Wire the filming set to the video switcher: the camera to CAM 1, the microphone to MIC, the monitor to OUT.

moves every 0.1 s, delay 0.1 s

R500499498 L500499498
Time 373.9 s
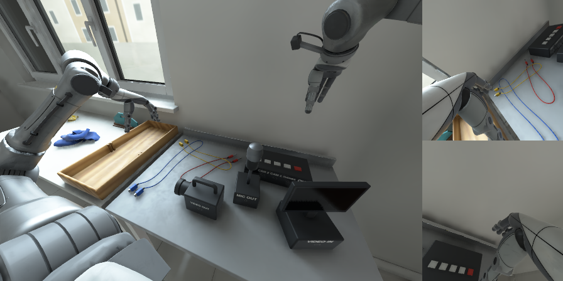C534 R579540361500600500559500581104t509490633i525612635m507613635r489613631e607508267 L433566374500600500441500419103t509510633i525388635m507387635r489387631e369571308 E536534

R500498498 L500497498
R500494498e498496502 L500494499e500495501
R500489498e499491502 L500489499e500490500
R500485498e499486502 L500485498e500485500
R500481498e499483502 L501481498e500481500
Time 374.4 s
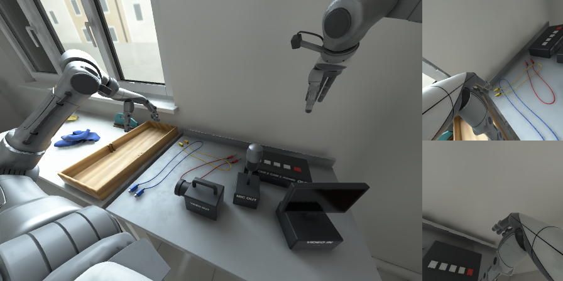C534 R579540361500600500559500581104t509490633i525612635m507613635r489613631e607508266 L432566375500600500441500419103t509510633i525388635m507387635r489387631e369571308 E536534

R500477498e498479502 L501476498e500477501
R500473499e497477502 L500472498e501474502
R501471499e496476502 L500470498e501473503
R500473498e497478502 L500473499e501475502
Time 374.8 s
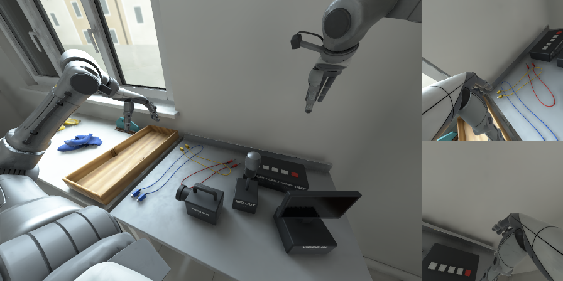C534 R579540361500600500559500581104t509490633i525612635m507613635r489613631e607508266 L433565374500600500441500419103t509510633i525388635m507387635r489387631e369571308 E536534

R500477498e498479502 L500476499e500477501
R500478498e499480502 L500478498e500478500
R501477498e499479502 L500477498e500478500
R500478498e499479502 L501478498e500478500
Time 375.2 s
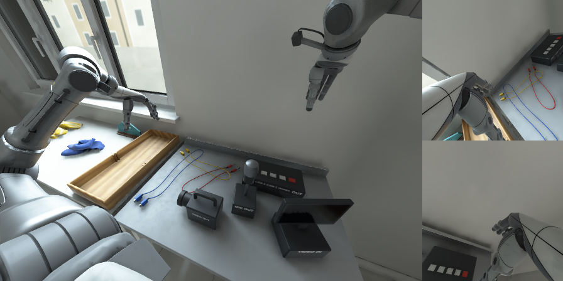C534 R579538361500600500559500581104t509490633i525612635m507613635r489613631e606507266 L432564374500600500441500419103t509510633i525388635m507387635r489387631e369570308 E536534

R500478498e499478502 L501477498e500477500
R500477498e498478502 L500476498e500476500
R501475498e498478502 L500475499e500476501
R501476498e498479502 L500477499e500478501
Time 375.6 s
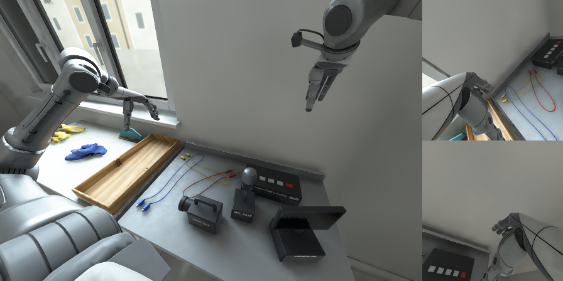C534 R579539361500600500559500581104t509490633i525612635m507613635r489613631e607507266 L432564374500600500441500419103t509510633i525388635m507387635r489387631e369570308 E536534

R500478498e499480502 L500478498e500479500
R500479498e499480502 L500478498e500478500
R500477498e498479502 L501476498e500477501
R500478498e498480502 L501478498e500478501
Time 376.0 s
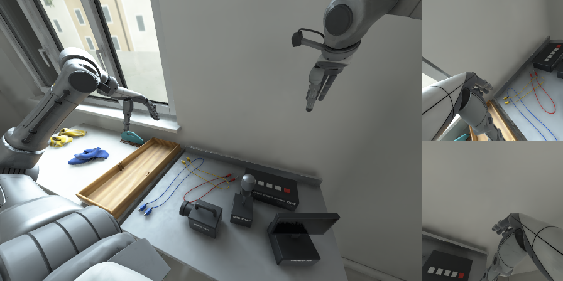C534 R579539361500600500559500581104t509490633i525612635m507613635r489613631e607508266 L432564374500600500441500419103t509510633i525388635m507387635r489387631e369570308 E536534

R500478498e498480502 L500478498e500479501
R500478498e498480502 L500478498e500479500
R500478498e498480502 L500478498e500478501
R500479498e499481502 L500479498e500479500
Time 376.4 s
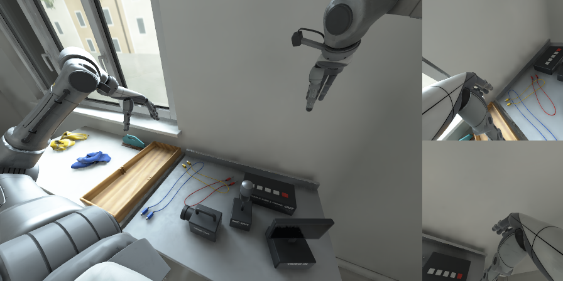C534 R579539361500600500559500581104t509490633i525612635m507613635r489613631e606507266 L432564374500600500441500419103t509510633i525388635m507387635r489387631e369570308 E536534

R501478498e499480502 L500477498e500478501
R501477498e498479502 L501477498e500477501
R500477498e498480502 L501477498e500478501
R500479498e498480502 L500478498e500479501
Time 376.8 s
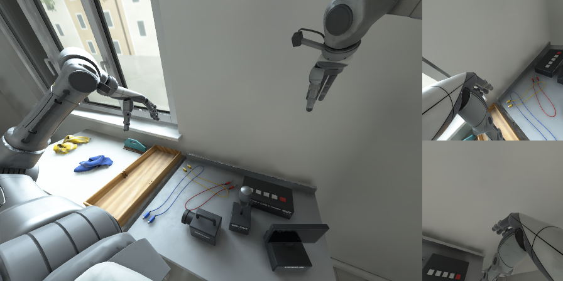C534 R579539361500600500559500581104t509490633i525612635m507613635r489613631e607507266 L433564374500600500441500419103t509510633i525388635m507387635r489387631e369570308 E536534

R500482498e499482502 L500481499e500481500
R500486498e501484502 L500486499e500483498
R500490498 L500490498e500489499
Le500495500
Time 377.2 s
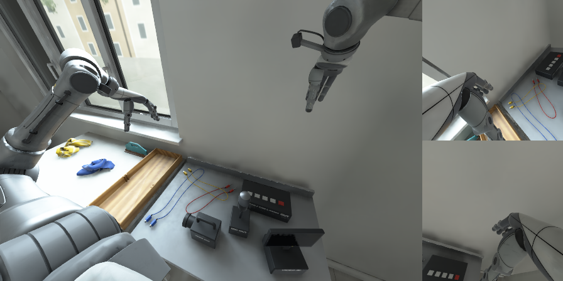C534 R579540361500600500559500581104t509490633i525612635m507613635r489613631e607508266 L433565374500600500441500419103t509510633i525388635m507387635r489387631e369571308 E536534

hold
hold
hold
hold
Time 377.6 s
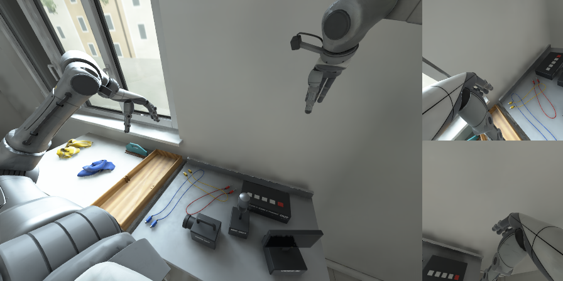C534 R579540361500600500559500581104t509490633i525612635m507613635r489613631e607508266 L432566374500600500441500419103t509510633i525388635m507387635r489387631e369571307 E536534

B499500501
B492503508
B479507521
B464511535
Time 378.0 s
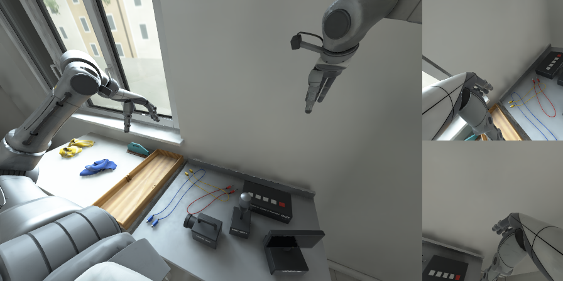C534 R578541361500600500559500581104t509490633i525612635m507613635r489613631e606508266 L432566374500600500441500419103t509510633i525388635m507387635r489387631e368571307 E536534

B452513546
B444515553
B443516555
B447515551
